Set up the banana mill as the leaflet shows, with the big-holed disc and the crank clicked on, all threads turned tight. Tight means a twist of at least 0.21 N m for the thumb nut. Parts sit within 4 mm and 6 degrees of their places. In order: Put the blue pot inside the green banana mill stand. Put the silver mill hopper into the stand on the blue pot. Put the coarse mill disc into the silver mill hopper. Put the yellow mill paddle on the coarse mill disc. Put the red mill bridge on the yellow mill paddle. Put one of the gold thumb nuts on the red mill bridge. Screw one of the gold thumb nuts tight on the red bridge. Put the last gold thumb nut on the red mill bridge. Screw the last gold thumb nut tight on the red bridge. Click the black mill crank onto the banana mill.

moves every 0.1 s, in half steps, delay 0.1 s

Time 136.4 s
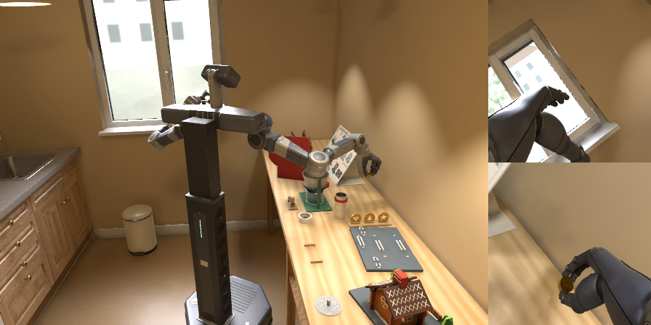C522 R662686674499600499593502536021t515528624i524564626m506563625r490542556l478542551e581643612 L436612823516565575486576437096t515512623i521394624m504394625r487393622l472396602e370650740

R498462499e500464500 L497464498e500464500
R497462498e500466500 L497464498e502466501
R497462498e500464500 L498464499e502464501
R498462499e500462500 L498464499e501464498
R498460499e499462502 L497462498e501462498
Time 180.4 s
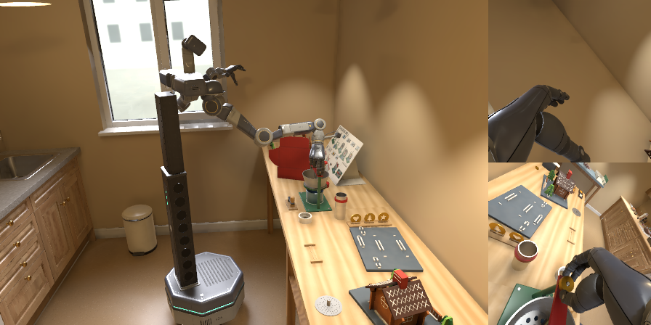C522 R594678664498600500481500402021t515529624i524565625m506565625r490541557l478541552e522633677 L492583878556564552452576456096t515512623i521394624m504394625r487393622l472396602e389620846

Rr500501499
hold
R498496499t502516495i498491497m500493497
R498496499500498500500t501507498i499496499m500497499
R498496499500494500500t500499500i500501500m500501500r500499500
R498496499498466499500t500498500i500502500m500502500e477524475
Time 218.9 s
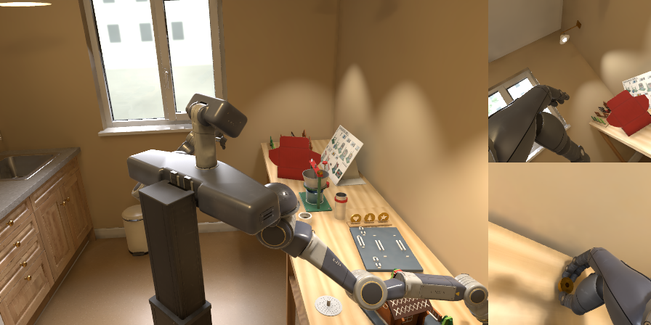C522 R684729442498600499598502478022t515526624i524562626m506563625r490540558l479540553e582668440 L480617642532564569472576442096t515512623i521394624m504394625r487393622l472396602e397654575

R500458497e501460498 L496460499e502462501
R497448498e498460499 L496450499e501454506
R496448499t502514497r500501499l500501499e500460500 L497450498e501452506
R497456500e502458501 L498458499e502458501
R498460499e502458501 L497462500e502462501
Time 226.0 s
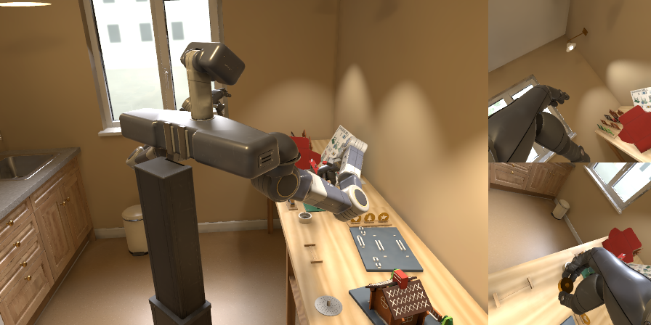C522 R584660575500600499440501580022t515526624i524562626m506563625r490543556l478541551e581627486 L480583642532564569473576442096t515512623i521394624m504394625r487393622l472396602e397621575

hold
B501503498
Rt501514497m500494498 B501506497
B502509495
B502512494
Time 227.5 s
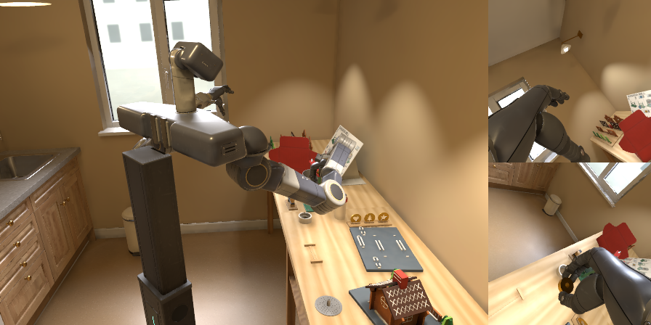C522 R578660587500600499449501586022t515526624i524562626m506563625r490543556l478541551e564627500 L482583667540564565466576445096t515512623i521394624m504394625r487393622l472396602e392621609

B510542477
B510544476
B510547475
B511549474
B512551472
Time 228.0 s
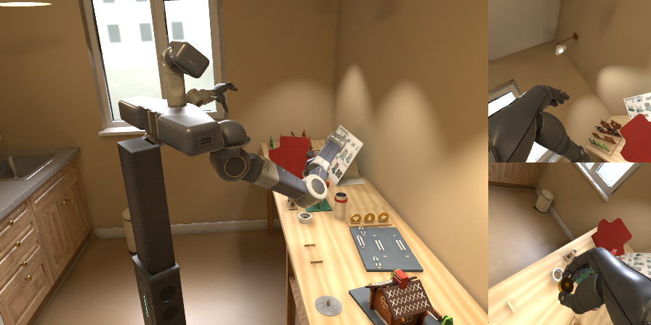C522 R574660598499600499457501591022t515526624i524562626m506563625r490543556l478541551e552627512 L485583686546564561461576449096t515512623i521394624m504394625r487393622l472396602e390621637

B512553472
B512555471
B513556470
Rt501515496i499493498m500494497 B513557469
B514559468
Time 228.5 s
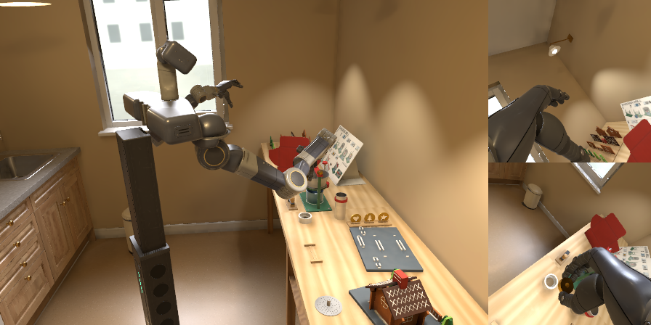C522 R570660610499600499467501594022t515526624i524562626m506563625r490543556l478541551e541627525 L491583707552564556456576453096t515512623i521394624m504394625r487393622l472396602e391621664

B514561467
B514562467
B514562466
B515563466
B516564465
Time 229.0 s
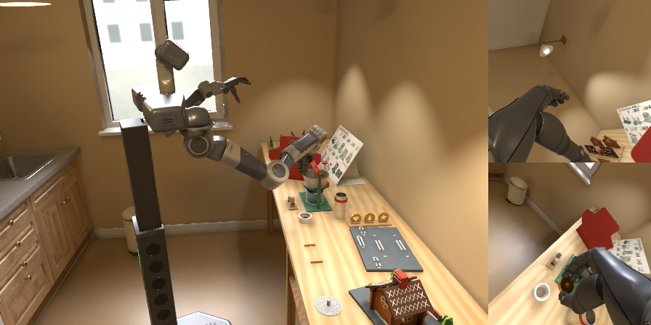C522 R567660627499600499480501598022t515526624i524562626m506563625r490543556l478541551e525627549 L502583734559564548450576460096t515512623i521394624m504394625r487393622l472396602e399621709

B516565465
B515566465
B515566465
B515566465
B516566465
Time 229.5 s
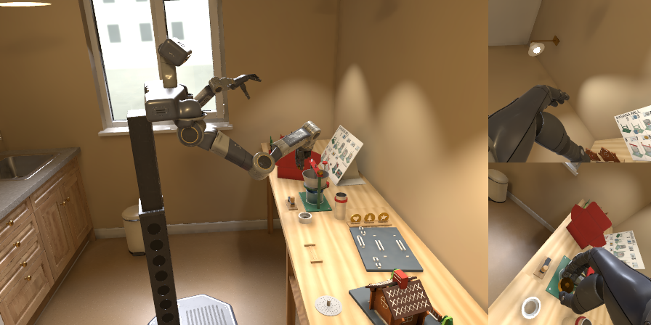C522 R566660644499600499494501600022t515526624i524562626m506563625r490543556l478541551e514627572 L517583759565564540445576467096t515512623i521394624m504394625r487393622l472396602e411621748

B516566464
B516565464
B515565465
B515565466
B515564466
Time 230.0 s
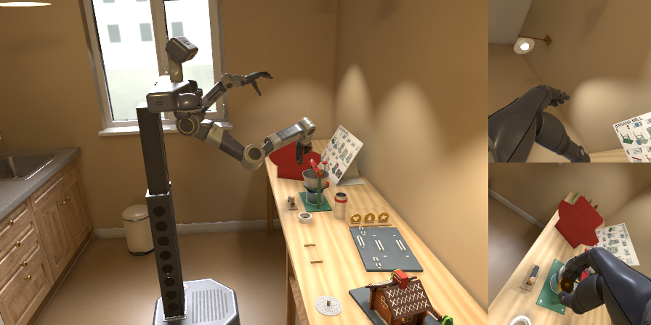C522 R569660661499600499507501600022t515526624i524562626m506563625r490543556l478541551e507627597 L535584781570565530441576474096t515512623i521394624m504394625r487393622l472396602e428621785

B515563466
B514562466
B514561467
B514560468
B514559468
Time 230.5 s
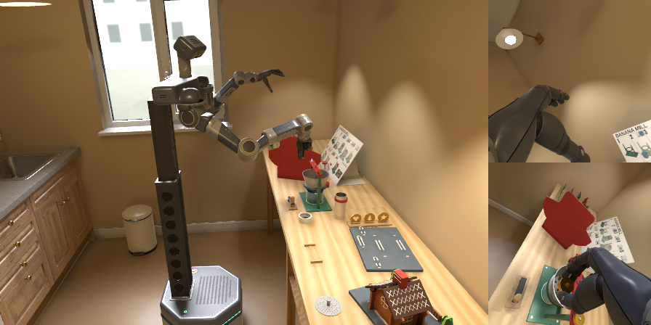C522 R572660676499600499520501598022t515526624i524562626m506563625r490543556l478541551e503627620 L554583800573564521438576482096t515512623i521394624m504394625r487393622l472396602e449621817

B513557469
B513556470
B512554471
B512552472
B511550473
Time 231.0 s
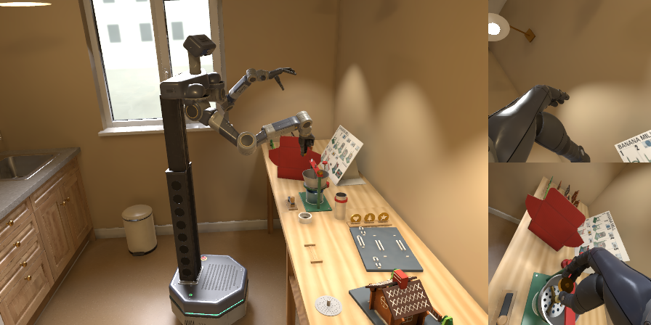C522 R577660689499600499531501595022t515526624i524562626m506563625r490543556l478541551e502627642 L574584814575565513436576489096t515512623i521394624m504394625r487393622l472396602e471621844

B511548474
B510546475
B510544477
B509542478
B509539479
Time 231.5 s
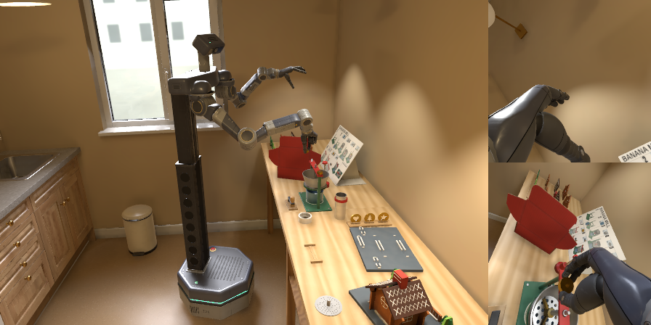C522 R582660700499600499540501592022t515526624i524562626m506563625r490543556l478541551e503627659 L591583824576565506436576495096t515512623i521394624m504394625r487393622l472396602e491621863

B508536480
B508534482
B507531483
B506529485
B505526486
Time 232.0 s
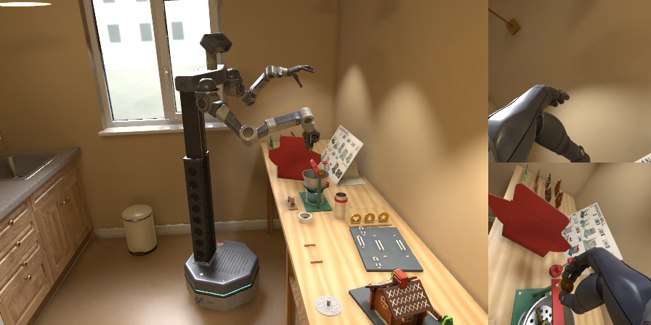C522 R587660706499600500546501589022t515526624i524562626m506563625r490543556l478541551e505627670 L603584830576565501435576500096t515512623i521394624m504394625r487393622l472396602e504621874

B505523488
B504520489
B503517491
B503514492
B503511494
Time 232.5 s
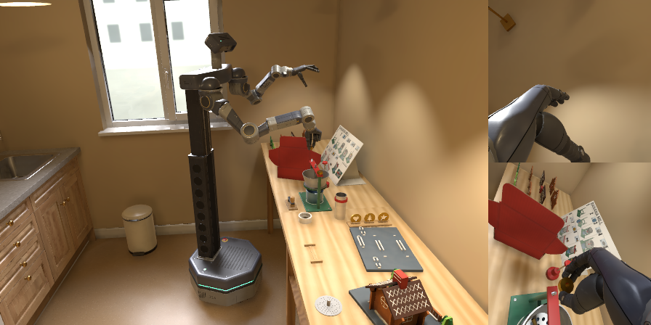C522 R590660711499600500550501587022t515526624i524562626m506563625r490543556l478541551e506627679 L611584834576564497436576502096t515512623i521394624m504394625r487393622l472396602e516621883

B502508496
B501505498
hold
hold
hold
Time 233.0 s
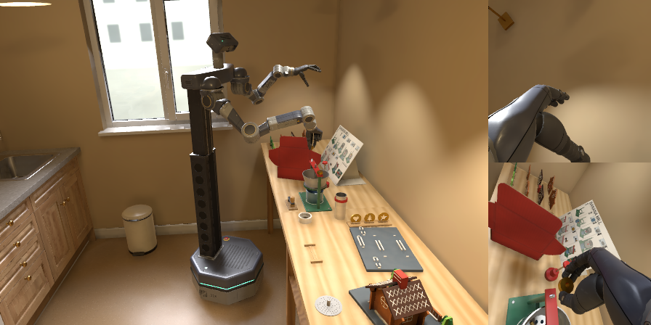C522 R590660712499600500550501586022t515526624i524562626m506563625r490543556l478541551e507627681 L613583835576564497436576503096t515512623i521394624m504394625r487393622l472396602e519621885

hold
hold
hold
R504520488500502500500
R510542477500504500500
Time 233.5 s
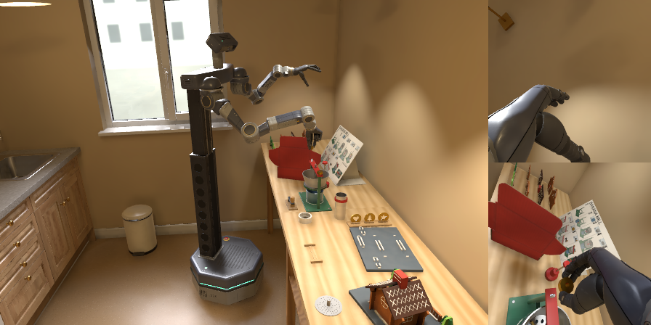C522 R591662711499600500551501586021t515526624i524562626m506563625r490543556l478541551e507628681 L613583835576564497436576503096t515512623i521394624m504394625r487393622l472396602e518621885

R505548484
R499540494
R497522498500500500500t502515496m500494498
hold
hold
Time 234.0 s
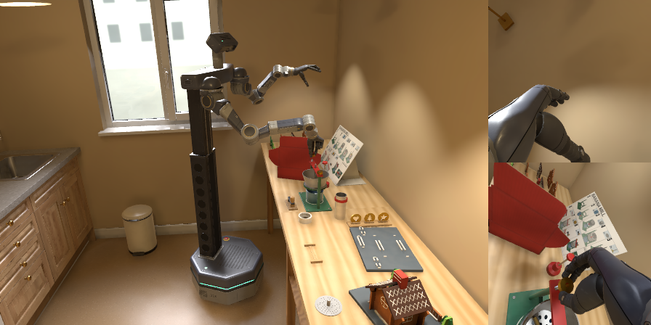C522 R592670709498600500552501586021t515526624i524562626m506564625r490543556l478541551e507630683 L613583834576564497436576503096t515512623i521394624m504394625r487393622l472396602e518621885

hold
hold
R496502499
R497506500
R496508502
R494508501
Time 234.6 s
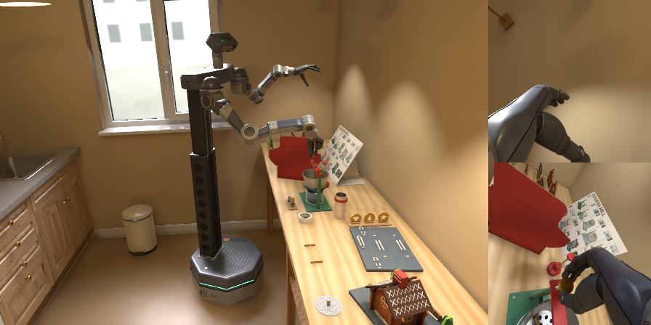C522 R592671709498600500552501586021t515526624i524562626m506564625r490543556l478541551e507630683 L613583835576564497436576503096t515512623i521394624m504394625r487393622l472396602e518621885

R496510499
R497510498
R497508500
R497508500
R496510499
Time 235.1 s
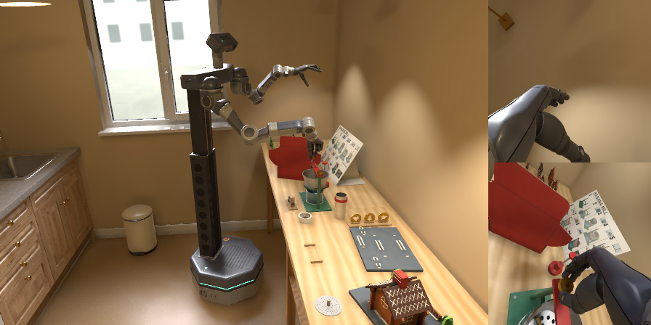C522 R592674709498600500552501586021t515526624i524562626m506564625r490543556l478541551e506631683 L613583835576564497436576503096t515512623i521394624m504394625r487393622l472396602e518621885

R496510499
R497508498
R498508499
R497510500
R496510499
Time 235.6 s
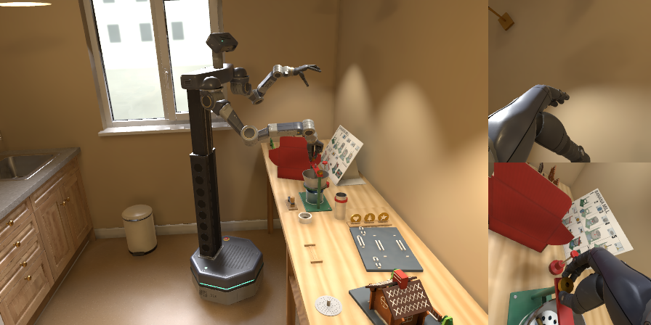C522 R592677709498600500552501586021t515526624i524562626m506564625r490543556l478541551e506632684 L613583835576564497436576503096t515512623i521394624m504394625r487393622l472396602e518621885

R498498499t502517495i498492498m500493498
R497498498t502518494i498491497m500492497
hold
hold
Rt502518495
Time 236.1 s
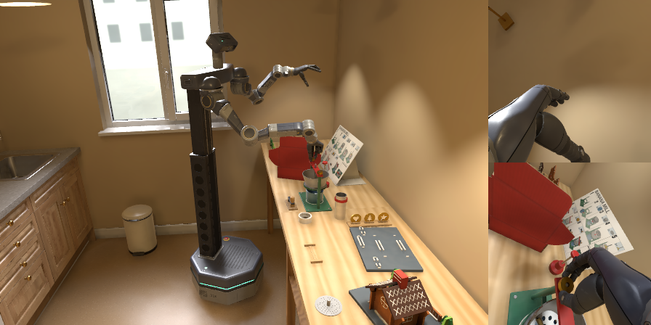C522 R592677709498600500552501586021t515527624i524562626m506564625r490543556l478541551e506632684 L613583835576564497436576503096t515512623i521394624m504394625r487393622l472396602e519621885

hold
Rt502517495
R497500498500528500500t502514496i499493498m500494497
R497500498500568500500
R497500498500592500500t501515496i498492498m500493498
R497500498500598500500t502517495i498491497m499492497
R497500498500598500500t502520495i498489497m499490497
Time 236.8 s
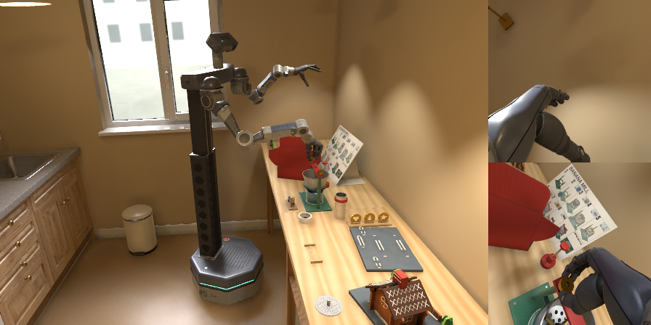C522 R592677709498600500587502549021t515527624i524563626m506564625r490543556l478541551e496642684 L613583835576564497436576503096t515512623i521394624m504394625r487393622l472396602e518621885

R497500498500600500500t503519494
R497500498500602500500
R497500498500604500500m500490496e526504538
R497500498499606502500
R497500498499608502500
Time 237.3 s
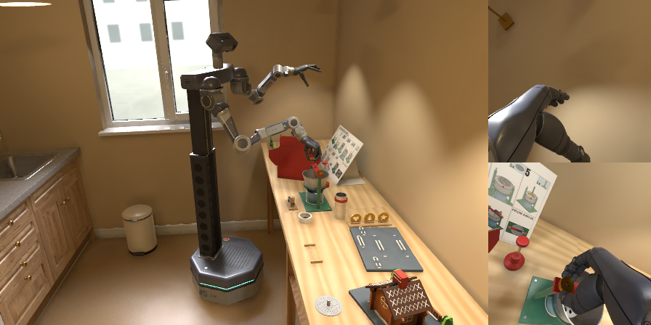C522 R592677708498600501590502457021t515528624i525562626m506564625r490543556l478541551e499646694 L613583835576564497436576503096t515512623i521394624m504394625r487393622l472396602e519621885

R497500498500608500500
R497498498500606500500e572456560
R495498496499604502500
R495498496499596502500t502517495i497491497m500492497
R497498498500588500500t502514497i498493498m500494498
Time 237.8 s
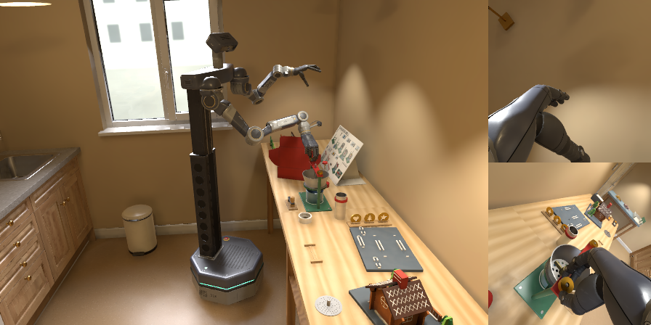C522 R592677708498600500513500401021t515527624i525562626m506563625r490543556l478541551e517634711 L613584835576564497436576503096t515512623i521394624m504394625r487393622l472396602e519621885

R494498498500560500500
R494498498500524500500t503516496
Rt502517495i498492497m500493497
Rt502514496
hold
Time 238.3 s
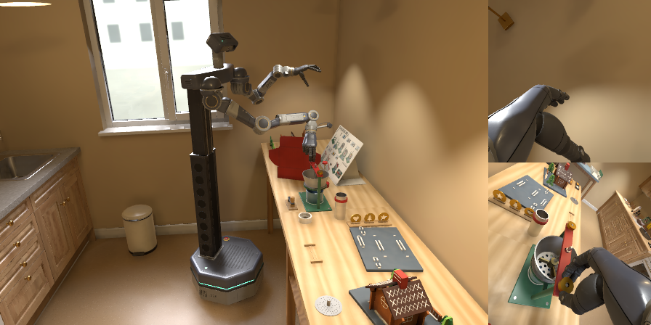C522 R592677708498600500478499403021t515527624i524562626m506564625r490543556l478541551e522628717 L613584835576565497436576503096t515512623i521394624m504394625r487393622l472396602e519621885

Rt502516496
Rt501511497i499495498m500496498
Rt500503500i500499500m500499500
R496498499501486498500t500499500i500501500m500501500
R497498498501454498500t500498500i500502500m500502500
R497500498500424500500t500497500i500503500m500503500e453554443
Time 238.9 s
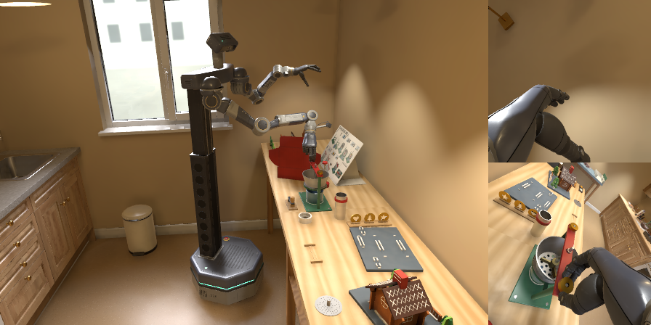C522 R592677708499600500494500400025t515524624i524564626m506565625r490543556l478541551e518632714 L613584835576565497436576503096t515512623i521394624m504394625r487393622l472396602e519621885

R496500499500408500500t500495500i500507500m500506500r500499501l500500501
R496500499500400500500t500495500i500508500m500506500r500498503l500500503
R497498500500396500500t500498500r500497505l500499503
R498498503501394498500t500501500r500498506l501498505e435532440
R496498502501394498500r500500504l501499503
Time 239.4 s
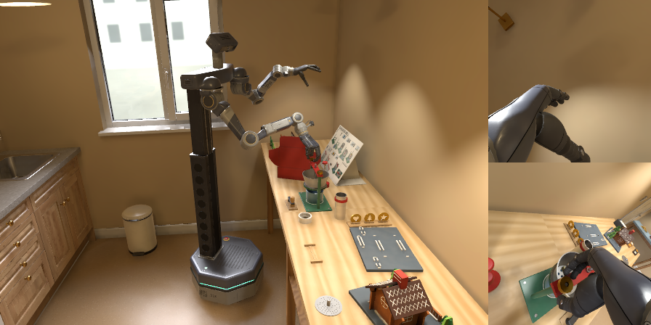C522 R592677708498600500577502436037t515520624i524572626m506572625r490540561l478540555e501645696 L613583834576564497436576503096t515512623i521394624m504394625r487393622l472396602e519621885

R497498500500394500500r500501504l500500503
R498498499500396500500r500500502l500500502
R497498498501398498500i499499500r500500502
R497498498501400498500r500500502l501500501
R498498496501400498500l501500501
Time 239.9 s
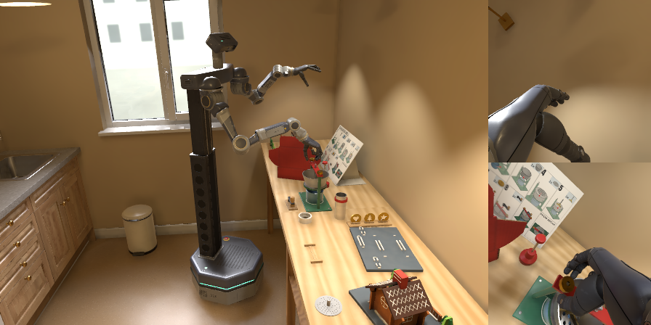C522 R591677709498600499596502528036t515521624i524572626m506572625r490541565l478540558e494644685 L613583835576564497436576503096t515512623i521394624m504394625r487393622l472396602e519621885

R498498496502400501500r500500501
R498498499502398501500l500499501
R500496500503420500500
R499496502501462498500
hold
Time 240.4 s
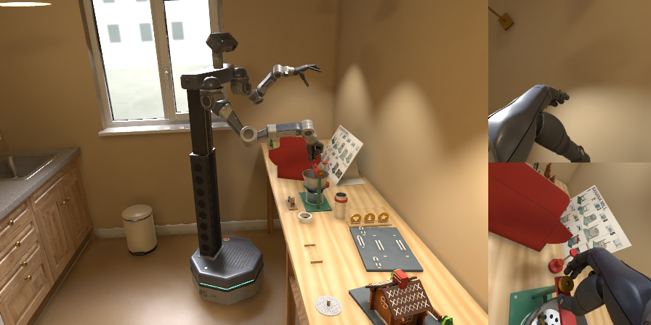C522 R592677709498600500552501585035t515521624i523571626m506572625r490541566l478539559e506633684 L613584834576565497436576503096t515512623i521394624m504394625r487393622l472396602e519621885

hold
hold
hold
hold
R500498497
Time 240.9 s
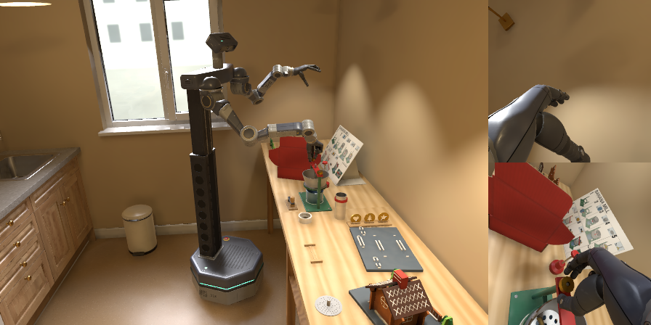C522 R591677709498600500552501585035t515521624i523571626m506572625r490541566l478539559e506633684 L613583835576564497436576503096t515512623i521394624m504394625r487393622l472396602e518621885

hold
hold
hold
Rt500505500i500494500m501495500
R496500499500502500500
R496500499500504500500t500505500i500494500m500495500
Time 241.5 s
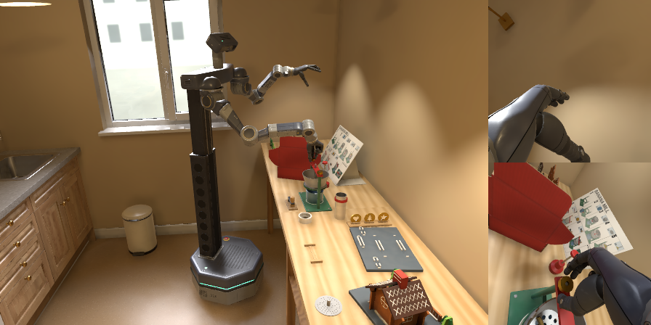C522 R592677708498600500552501585033t515522624i523570626m506571625r490541566l478539559e506632684 L613583835576564497436576503096t515512623i521394624m504394625r487393622l472396602e518621885

R497498498500506500500t500504500i500494500m500495500
R497498498t499504500i500499500m500495500
R497500498500510500500t500501500i500497499m500499500
R495500496500544500500t500508498i499494498m500497498r500500499l501500499e467524490
R494500498500580500500t501514496i499491497m499494497r500500497l501500497
